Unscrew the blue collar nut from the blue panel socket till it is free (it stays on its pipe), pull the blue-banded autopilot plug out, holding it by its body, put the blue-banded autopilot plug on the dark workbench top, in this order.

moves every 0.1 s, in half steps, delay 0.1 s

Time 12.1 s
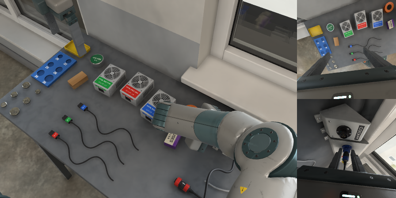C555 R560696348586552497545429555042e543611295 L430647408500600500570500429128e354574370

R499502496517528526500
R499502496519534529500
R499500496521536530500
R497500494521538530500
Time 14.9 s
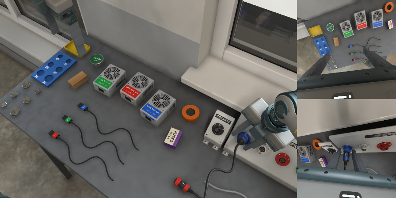C555 R556697349476594524551533421042e585630249 L430647408500600500570500429128e353574370

R497496500522536531500
R499496501524536530500
R500496500524536530500
R500496500522538531500
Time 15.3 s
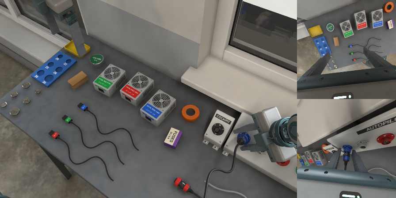C555 R556697350468585542527550418042e589637237 L430647408500600500570500429128e353574370

R500496500522538531500
R500494500522536531500
R499496499521536530500
R500496500521536530500
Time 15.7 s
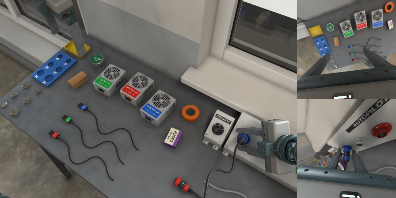C555 R556697350465573559500562422042e591644226 L430647408500600500570500429128e353574370

R500496500522536531500
R500496500524536530500
R500494500524536530500
R500494500521536530500
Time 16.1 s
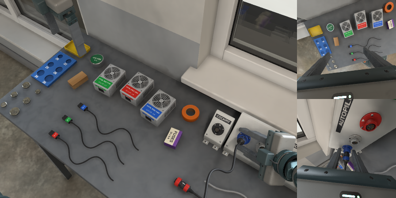C555 R556696351468559574474569433042e591651217 L430647408500600500570500429128e353574370

R500494500521536530500
R500496500519532526500
R499496499517524520500
R500496497510514513500
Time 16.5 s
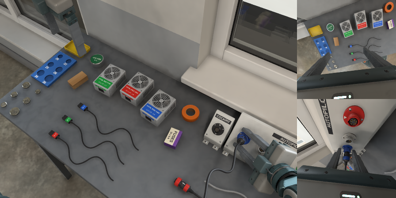C555 R557696351475546585452570447042e589660210 L430647408500600500570500429128e353574370

R500496497
hold
hold
hold
hold
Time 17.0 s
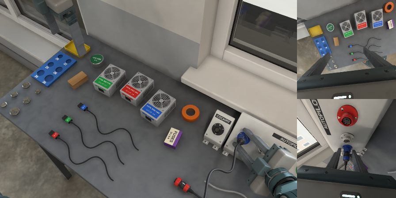C555 R556696351476544586449570450042e588662209 L430647408500600500570500429128e354574370

hold
R497498497
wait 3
R499498496497496494460
R499498496493488490460
R499498496488478481474
R499498496485470476500
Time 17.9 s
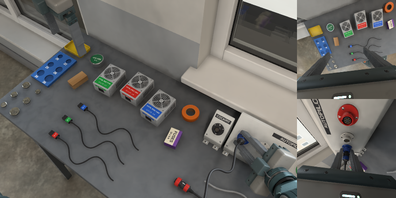C555 R556696351474547585453570447026e589658211 L430647408500600500570500429128e354574370

R499498496481466471500
R499498496481464471500
R499498496481464469500
R499498496482464470500
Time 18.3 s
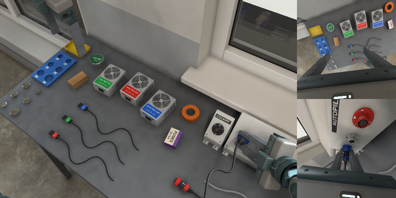C555 R556697350467560573475569432026e591649218 L430647408500600500570500429128e353574370

R500498494481464469500e498452561
R500498494481464471500
R500498494481464469500
R501498496482464470500
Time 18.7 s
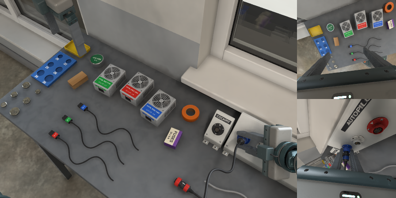C555 R556697350465574557502562421026e591641228 L430647408500600500570500429128e353574370

R501498496482464470500
R501498496481464471500
R501498496479464470500
R501498496481464469500
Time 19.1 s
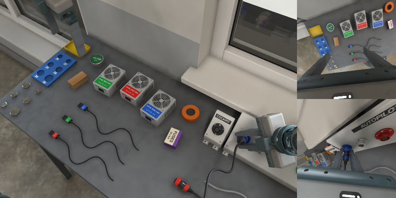C555 R556697349468586540528549418026e589634239 L430647408500600500570500429128e353574370

R501498496482462470500
R501496496481464471500
R501496496481464471500
R501496496482464470500
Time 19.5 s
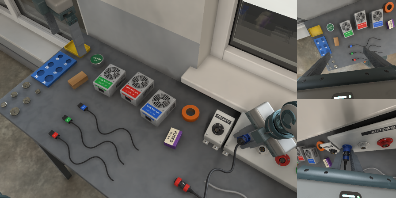C555 R556698349477595523552532421026e585628250 L430647408500600500570500429128e353574370

R503496497482462470500
R503496497481462471500
R503496497481462471500
R503496497482462470500
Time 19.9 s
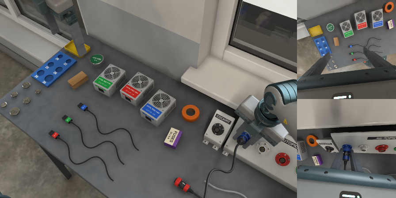C555 R557698348490599507572512431026e579622261 L430647408500600500570500429128e353574370

R503496497482462470500
R503496497482464470500
R503494497481464471500
R503494497481462471500
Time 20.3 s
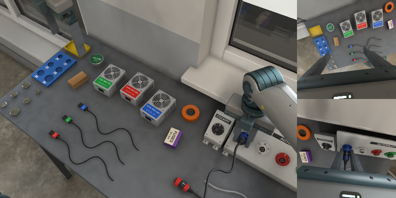C555 R557698348507600495585492448026e572618270 L430647408500600500570500429128e353574370

R503494497481462471500
R504494499482462470500
R503494500481462471500
R503494500481462471500
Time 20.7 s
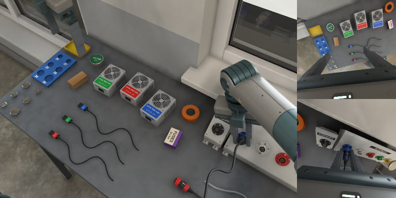C555 R558698347525596486591472469026e565615278 L430647408500600500570500429128e353574370

R503494500479462470500
R503494500481462471500
R503494500481462471500
R503494500481462471500
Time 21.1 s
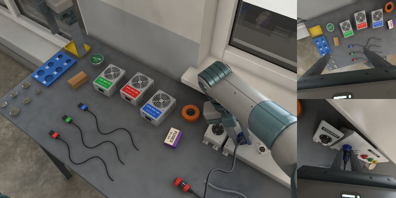C555 R558697347544588482588454492026e558613284 L430647408500600500570500429128e354574370

R503494500481462471500
R501494501481462471500
R501494501481462471500
R501494501479462470500
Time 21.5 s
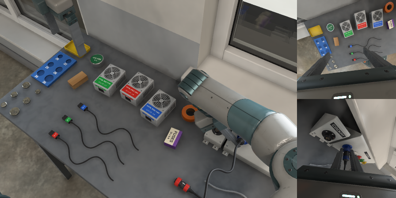C555 R559697347562577483579440516026e552612289 L430647408500600500570500429128e354574370

R501494501479462470500
R501494501479462470500
R501494501481462471500
R500494503481464471500
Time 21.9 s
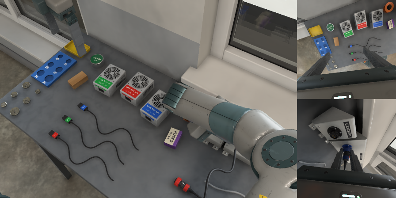C555 R559696347577563489561432539026e546611293 L430647408500600500570500429128e354574370

R499494501482468476500
R499494501485474481500
hold
R497496500496492496500
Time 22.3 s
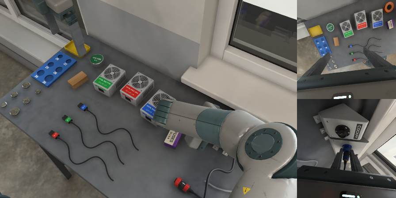C555 R560696348586551497544429555026e543611295 L430647408500600500570500429128e354574370

hold
hold
R499498499504504504516
R497498497508512511500
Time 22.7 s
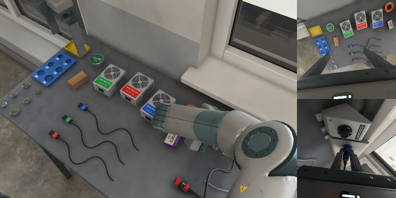C555 R560696348587550498542429557026e543610295 L430647408500600500570500429128e354574370

R499500496514522520500
R499504493517528526500
R500504494519534529500
R499502496521536530500
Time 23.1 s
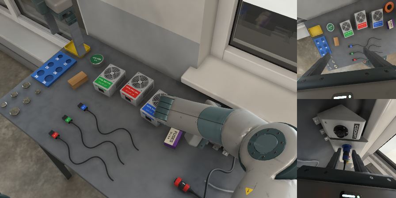C555 R559696348580559492556431546042e546611293 L430647408500600500570500429128e354574370

R497502497522538529500
R496500496522536529500
R496500496521536530500
R497500497522536531500
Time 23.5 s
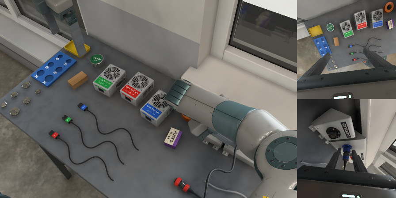C555 R559697347567573485574437524042e552611289 L430647408500600500570500429128e354574370

R497500497522536531500
R497502497521536530500
R497500497521536530500
R496500499521538530500
